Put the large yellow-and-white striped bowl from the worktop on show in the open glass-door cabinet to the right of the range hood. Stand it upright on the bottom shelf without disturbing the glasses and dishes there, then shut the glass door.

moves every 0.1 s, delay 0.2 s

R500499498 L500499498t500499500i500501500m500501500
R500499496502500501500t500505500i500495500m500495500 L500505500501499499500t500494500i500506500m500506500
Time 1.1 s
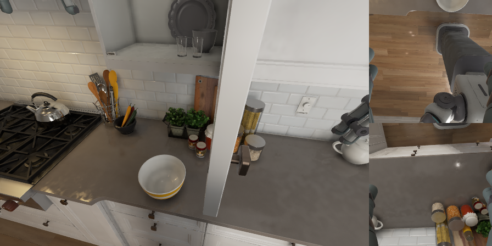C537 R581541297500600500402500520126t500425646i512574647m488574647e627500217 L436502336500600500598500480126t500575645i512426647m488426647e394488264

R501499494504499503500 L500515502502499497500t500488500i500512500m500512500
R503499490508498505500 L499528505504498494500t500488500i500512500m500512500
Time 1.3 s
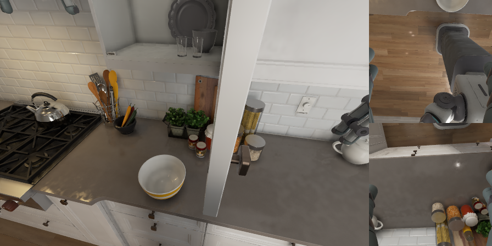C537 R581541297500600500402500520126t500425646i512574647m488574647e627500217 L436502336500600500598500480126t500574646i512427647m488427647e394488264

R504499487511498507500t500504500i500496500m500496500 L500539508506496492500t500490500i500511500m500511500
R503500485513497509500i500496500m500496500 L502548509507495491500t500493500i500511500m500511500
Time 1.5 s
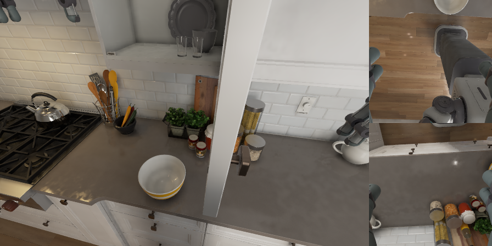C537 R581541296497600504402497519122t500430646i512569647m488569647e628502215 L436506337503600502598498481115t500566646i512435647m488435647e392489264

R503501485514497509500t500503500i500496500m500496500 L505552508506494492500t500495500i500511500m500511500
R502502488515497509500t500503500i500496500m500496500 L507554507505492494500t500495500i500511500m500511500
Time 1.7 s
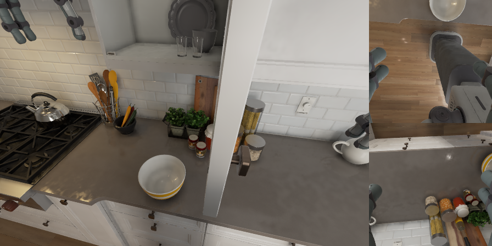C537 R582541294491599513402489517118t500432646i512567647m488567647e633508211 L436515339509599506598493484102t500561646i512441647m488441647e386493263

R502503490515497510500i500496500m500496500 L508555506504491496500t500494500i500511500m500511500
R501504493515497510500t500503500i500496500m500496500 L507557504504491498500t500493500i500511500m500511500
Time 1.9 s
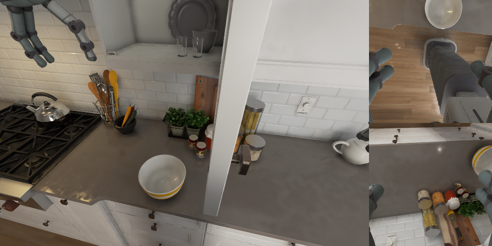C537 R582542292485596522403481514114t500433646i512564647m488564647e639518207 L438526342513599511599488488092t500557646i512448647m488448647e380499263

R500504496515497510500t500503500i500496500m500496500 L505558502504490499500t500492500i500505500m500505500
R498505499515497510500t500503500i500496500m500496500 L501558499503490499500t500491500i500505500m500505500
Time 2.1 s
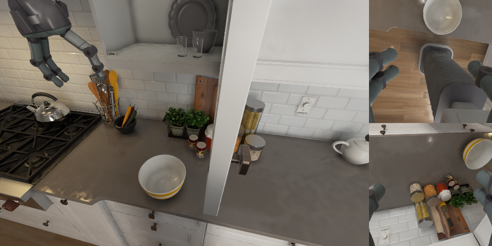C537 R582543290477592532404473509109t500435646i512562647m488562647e644531206 L439538343515598514599486494083t500554646i512454647m488454647e376503263

R496507503515497511500t500503500i500496500m500496500 L497557497502490499500t500491500e486518496
R495509509514497511500t500503500i500496500m500496500 L492555496502491499500t500500499e486520495
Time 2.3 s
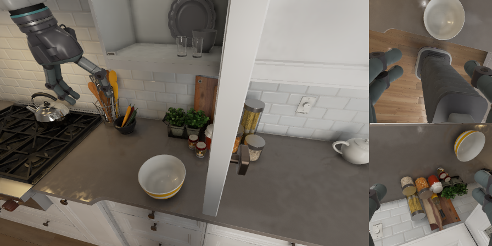C537 R582543290470586541406465503105t500437646i512559647m488559647e648545207 L440550343514597518599486501074t500549646i512458647m488458647e372507262

R494511514513497512500t500503500i500496500m500496500 L489555494503492499500t500491499i500511499m500511499e484524493
R492513521513497512500t500503500i500496500m500496500 L486557494502493497500t500499500i500501500m500501500e481530492
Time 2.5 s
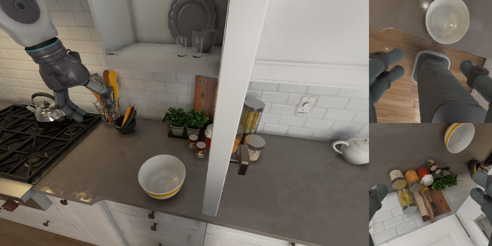C537 R581545291462578549409458497101t500439646i512557647m488557647e650561213 L439562343513597520599485507067t500544646i512460647m488460647e369511262

R490514527512497513500t500503500i500496500m500496500 L486555494502494495500t500494500i500503500m500503500e482531490
R487514535512496513500t500504500i500496500m500496500 L488556496501495491500t500499500i500495500m500495500e484530489
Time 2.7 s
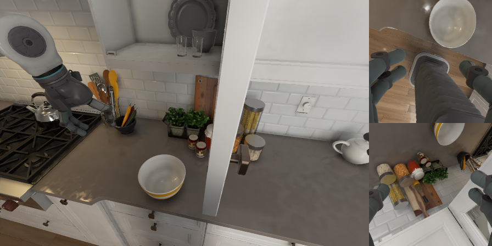C537 R580547295454570555414450491097t500441646i512555647m488555647e649575218 L437574342513596523598484512060t500542645i512465647m488465647e366516260

R484513542511496513500i500496500m500496500 L492556500500497488500t500499500e487526490
R481510546510496512500t500504500i500496500m500496500 L497556507499500485500i500497500m500497500
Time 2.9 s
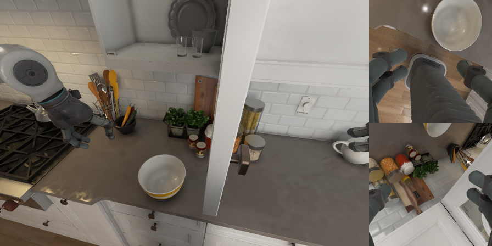C537 R578550301447560560419444485093t500443646i512553647m488553647e646586221 L435585341517596524596479516059t500540646i512464647m488464647e362522258

R479507548509497511500t500504500i500496500m500496500 L502555515499501483500
R477502549508498509500i500496500m500496500 L508551522498502482500
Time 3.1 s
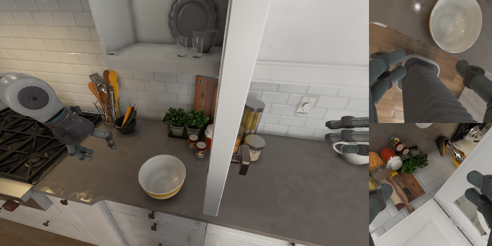C537 R574553311440550562425438478089t500445646i512550647m488550647e643594224 L434597342526593525594470518061t500540646i512462647m488462647e360528256

R475499549507499507500t500504500i500496500m500496500e495502535 L513549527498502482500
R473496546506499505500t500504500i500496500m500496500e491503543 L516547529498502482500
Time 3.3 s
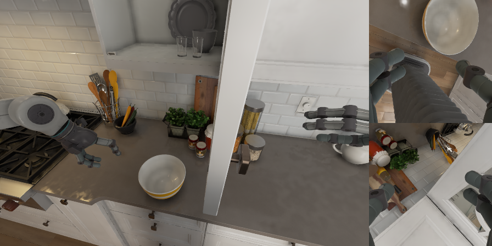C537 R569554321435542563430434472084t500447646i512548647m488548647e642596227 L435608345537590523589458517062t500540646i512461647m488461647e358534258

R469493544505499503500t500504500i500495500m500495500e487503550 L518547529498502482500
R467492538504499502500t500504500i500495500m500495500 L516545524498501484500
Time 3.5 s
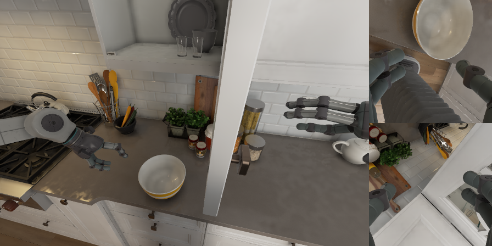C537 R564554330433536564433432469080t500449646i512546647m488546647e641596233 L438618351549585521584447516062t500540646i512461647m488461647e356543263

R467493530t500504500i500495500m500495500 L513543517499500488500
R473494521501500501500i500495500m500495500 L510536510499499491500
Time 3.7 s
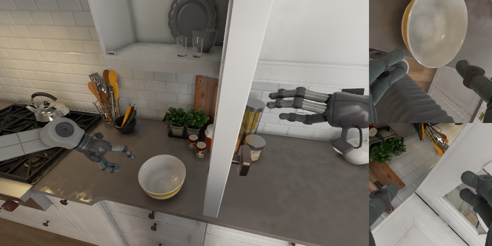C537 R557553339431533565435432466075t500451646i512543647m488543647e638597243 L442628357560578519577438516062t500540646i512461647m488461647e356555269

R480495513501500500500t500503500i500495500m500495500 L507526504499499494500
R490497506t500503500i500495500m500495500 L504514501
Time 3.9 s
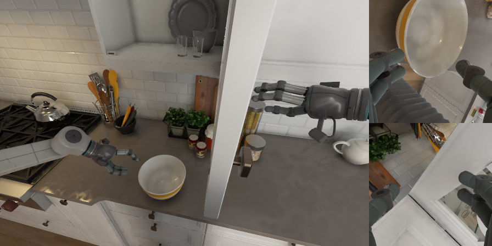C537 R550552345431532565436432465070t500454646i512541647m488541647e635597252 L445637360566573518571432517062t500540646i512461647m488461647e358564272

R497498501501500500500t500504500i500495500m500495500
Rt500504500i500495500m500495500
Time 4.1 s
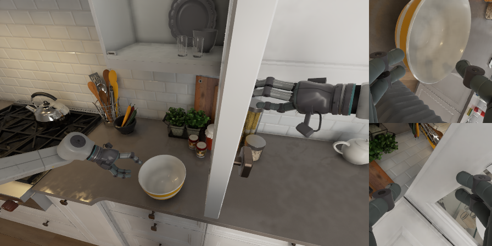C537 R546551348431532565436432464066t500455646i512538647m488538647e633596257 L446642361569571517568429518062t500540646i512461647m488461647e359570274

Rt500504500i500495500m500495500
Rt500505500i500494500m500494500
